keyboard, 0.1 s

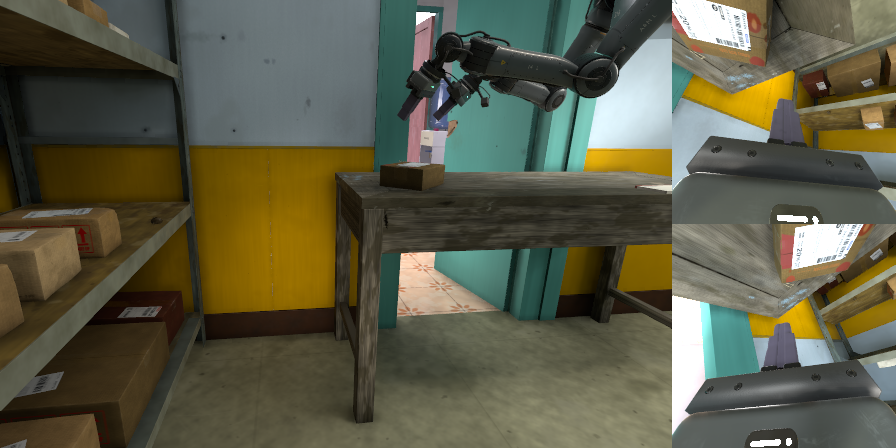R 359 -31 1356, -65 73 20, -45 -16 -88, 0. L 198 -27 1128, -46 82 34, -58 1 -81, 0. Base. Camera 827, 0 26 96, 100 -2 0

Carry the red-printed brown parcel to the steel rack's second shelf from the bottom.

R> f9 L> f9
